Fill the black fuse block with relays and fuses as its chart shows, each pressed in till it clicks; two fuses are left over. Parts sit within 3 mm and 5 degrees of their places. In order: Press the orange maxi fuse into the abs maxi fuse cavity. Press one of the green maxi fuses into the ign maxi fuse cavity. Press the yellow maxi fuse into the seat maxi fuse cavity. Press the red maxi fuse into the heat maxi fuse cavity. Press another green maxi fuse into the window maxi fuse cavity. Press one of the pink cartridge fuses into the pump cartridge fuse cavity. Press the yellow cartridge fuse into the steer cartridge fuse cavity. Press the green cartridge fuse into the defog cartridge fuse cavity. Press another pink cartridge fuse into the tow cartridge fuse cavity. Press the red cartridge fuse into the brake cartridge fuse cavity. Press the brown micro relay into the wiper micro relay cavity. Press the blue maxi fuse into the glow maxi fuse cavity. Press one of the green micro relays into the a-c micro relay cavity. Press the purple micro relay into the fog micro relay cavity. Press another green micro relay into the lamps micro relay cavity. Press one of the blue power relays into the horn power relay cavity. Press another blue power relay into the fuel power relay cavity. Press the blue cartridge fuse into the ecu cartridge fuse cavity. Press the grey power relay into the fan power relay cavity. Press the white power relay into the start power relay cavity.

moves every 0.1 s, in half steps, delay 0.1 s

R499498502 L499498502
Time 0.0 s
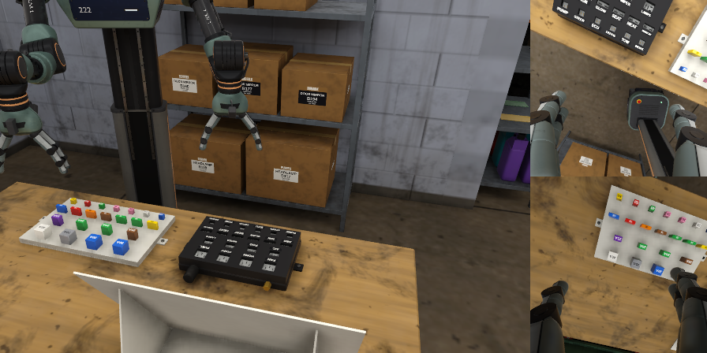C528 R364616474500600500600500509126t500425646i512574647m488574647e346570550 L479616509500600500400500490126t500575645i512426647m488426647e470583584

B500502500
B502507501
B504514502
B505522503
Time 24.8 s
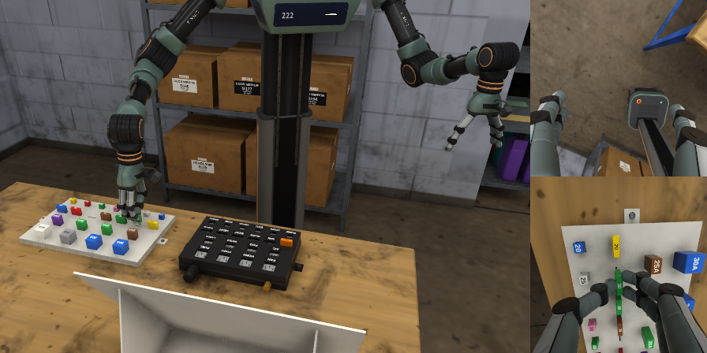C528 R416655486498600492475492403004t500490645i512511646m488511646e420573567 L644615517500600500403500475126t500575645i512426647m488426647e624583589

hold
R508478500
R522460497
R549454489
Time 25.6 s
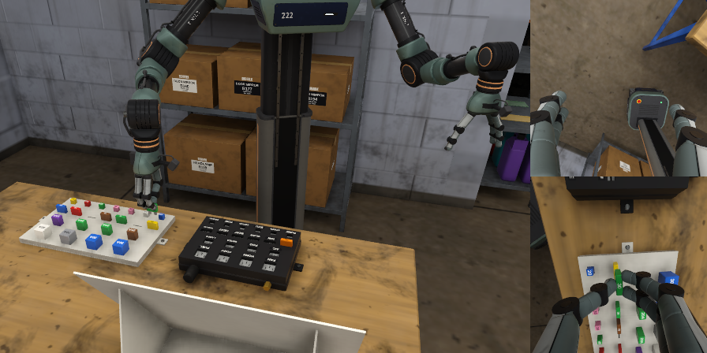C528 R431645482498600492475492403004t500490645i512511646m488511646e424576565 L644615517500600500403500475126t500575645i512426647m488426647e624583589

R603498475
R603498475
R601498476498500501500
R603498475
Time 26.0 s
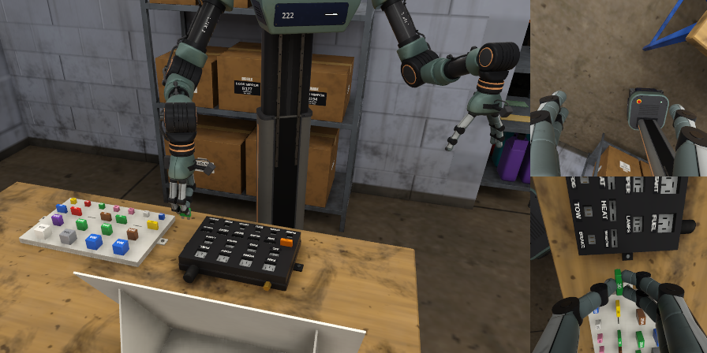C528 R454644476498600492475492403004t500490645i512511646m488511646e442585559 L644615517500600500403500475126t500575645i512426647m488426647e624583589

R603498475
R601498474
R601498474
R599498476
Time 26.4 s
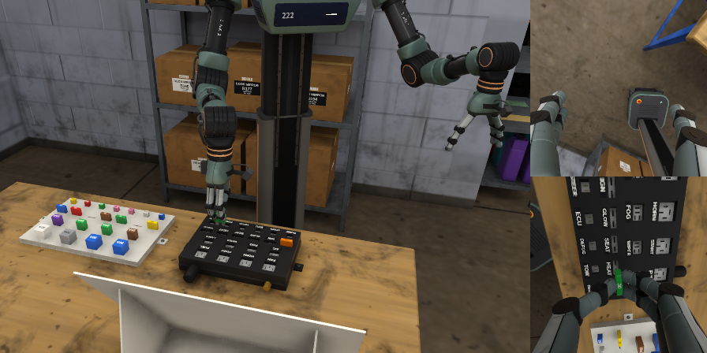C528 R477644470498600492475491404004t500490645i512511646m488511646e463589553 L644615517500600500403500475126t500575645i512426647m488426647e624583589

R597500477
R592508479
R576516481
R549522489
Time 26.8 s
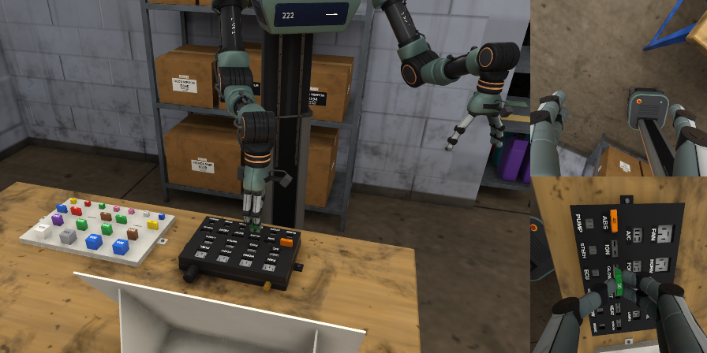C528 R498646464497600492475491404004t500490645i512511646m488511646e481586547 L644616517500600500403500475126t500575645i512426647m488426647e624583589

R522522496
R506514500
hold
hold
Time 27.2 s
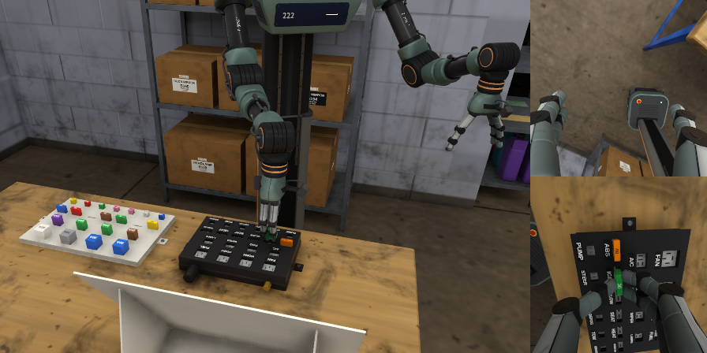C528 R506650462497600492475491404004t500490645i512511646m488511646e486583544 L644616517500600500403500475126t500575645i512426647m488426647e624583589

hold
hold
hold
R496498501
hold
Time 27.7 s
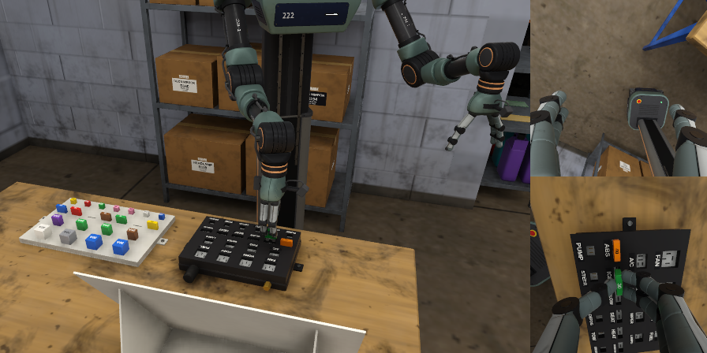C528 R506650462497600491475491404004t500490645i512511646m488511646e486584544 L644616517500600500403500475126t500575645i512426647m488426647e624583589

hold
hold
R497506503498502501500
R497512505498504501500
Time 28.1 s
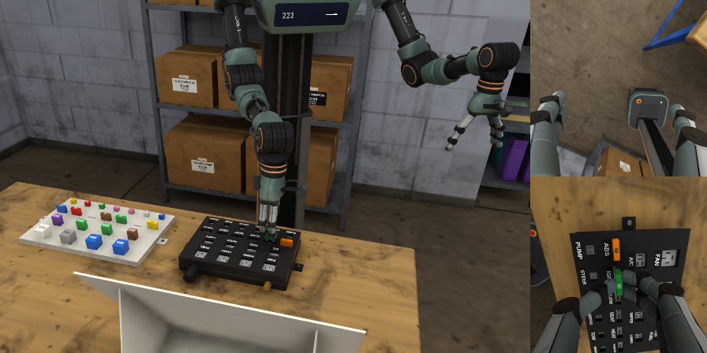C528 R505650462497600491475491404004t500490645i512511646m488511646e486584544 L644615517500600500403500475126t500575645i512426647m488426647e624583589

R497510505498502501500
R499506502
R499508502
R499508502
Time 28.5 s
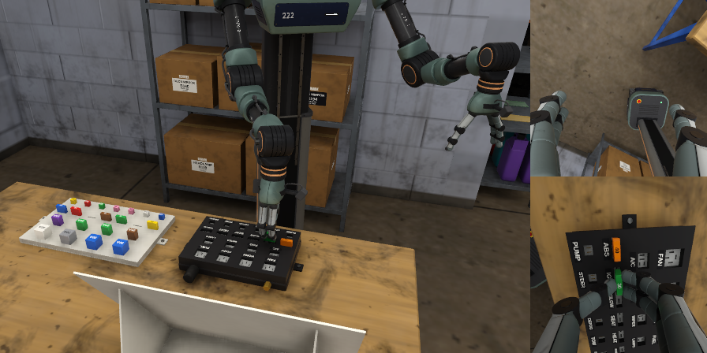C528 R505653463497599490474490404004t500490645i512511646m488511646e486584545 L644615517500600500403500475126t500575645i512426647m488426647e624583589

R499506502
hold
hold
R497512503t500514493i500487495m500488495
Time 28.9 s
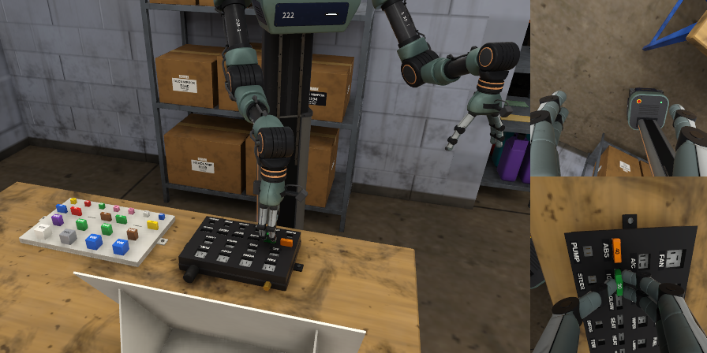C528 R505653462497599490474489404004t500490645i512511646m488511646e486584545 L644615517500600500403500475126t500575645i512426647m488426647e624583589

R497522505t500520489i500483492m500483492
R495526506t500521489i500482492m500482492
R494528508
R494524508
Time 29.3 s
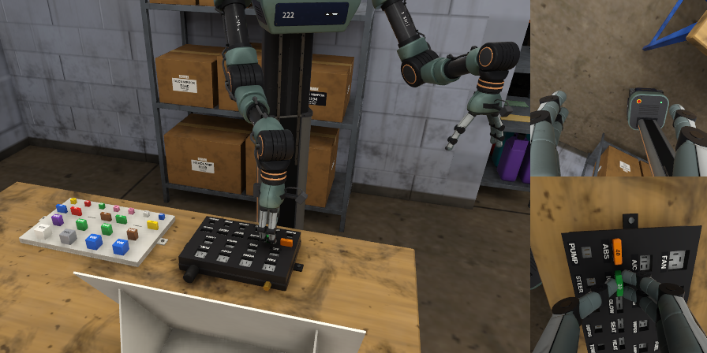C528 R505656463497599489474489404003t500491644i512511646m488511646e486583544 L644615517500600500403500475126t500575645i512426647m488426647e624583589

hold
hold
R497508503t500511495i500491497m500491497
R499498502t500500501i500499500m500499500
R499496502t500499500i500501500m500501500
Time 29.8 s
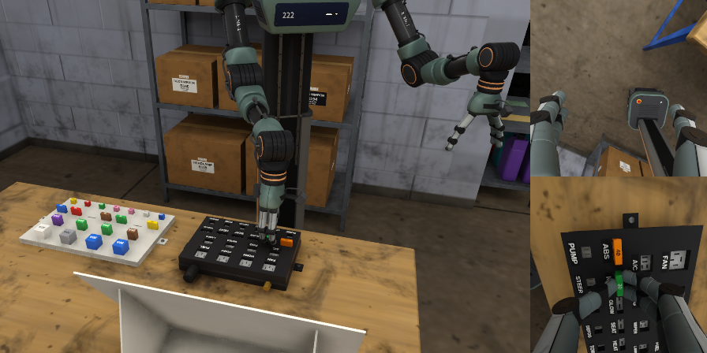C528 R505656462497599490474489404004t500490645i512511646m488511646e486583544 L644616517500600500403500475126t500575645i512426647m488426647e624583589

R497492503t500498500i500503500m500503500
R489478505t500497499i500504500m500504500
R474464510t500493500i500507500m500507500
R444464517t500492500i500505500m500505500
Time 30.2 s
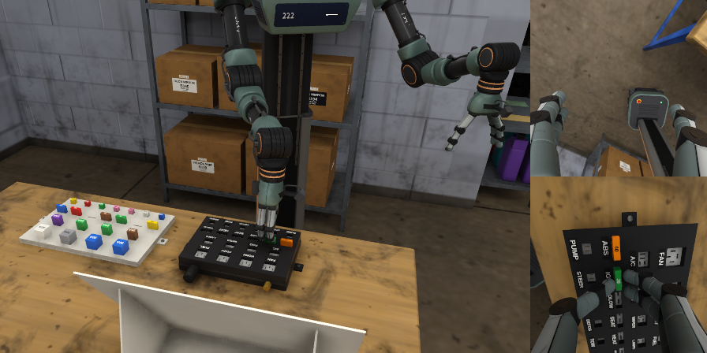C528 R504652463497599490474490404011t500487645i512515647m488515647e486584545 L644616517500600500403500475126t500575645i512426647m488426647e624583589

R417470523
R402482528502500499500
R398492529i500501500
R398498529
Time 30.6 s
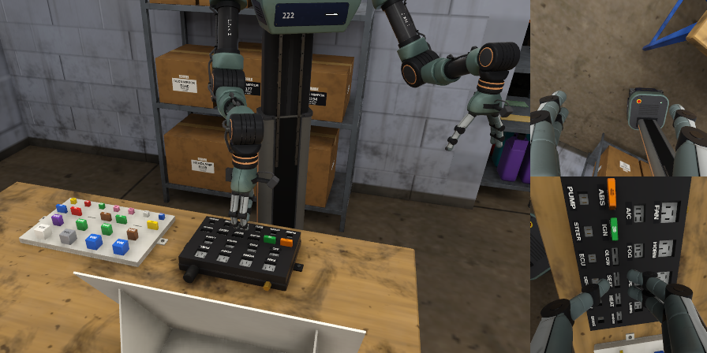C528 R486647468497599490474490404022t500480645i512519647m488519647e474588551 L644615517500600500403500475126t500575645i512426647m488426647e624583589

R398498529
R398498529502498499500
R400498528
R398498529
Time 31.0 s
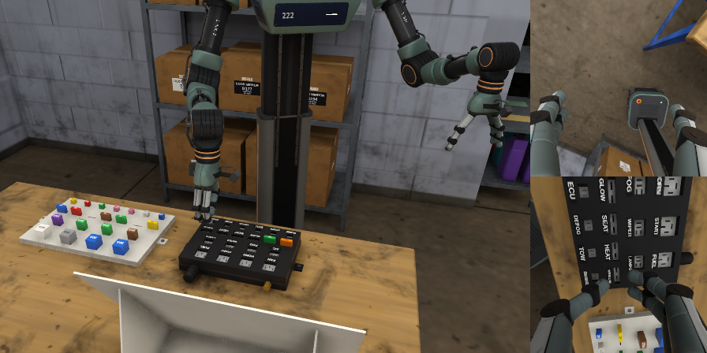C528 R463647473497600491475491404023t500480645i512519647m488519647e454589557 L644615517500600500403500475126t500575645i512426647m488426647e624583589

R398500529
R398500529
R400502528502500499500
R409514525
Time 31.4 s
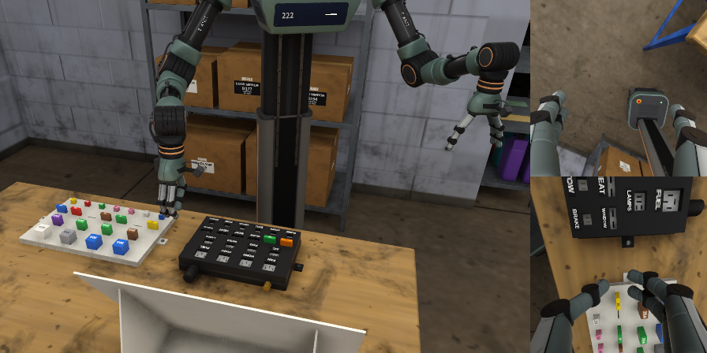C528 R441647479497600492475491404023t500480645i512519647m488519647e435583563 L644615517500600500403500475126t500575645i512426647m488426647e624583589

R425526523
R455530516
R478526509
R493514504
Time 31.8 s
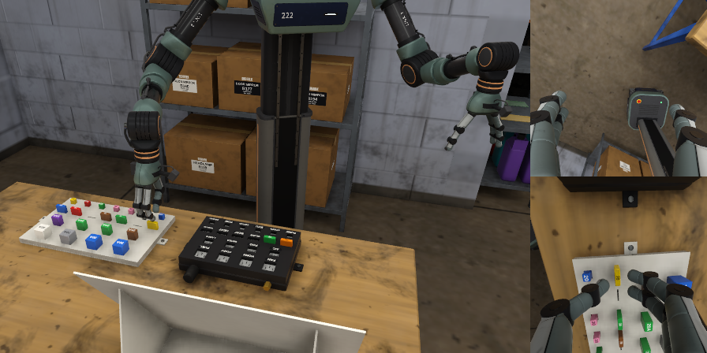C528 R427653483498600492475492404023t500480645i512519647m488519647e426577565 L644615517500600500403500475126t500575645i512426647m488426647e624583589

hold
hold
R501498502
R501502502t500503500i500496500m500496500
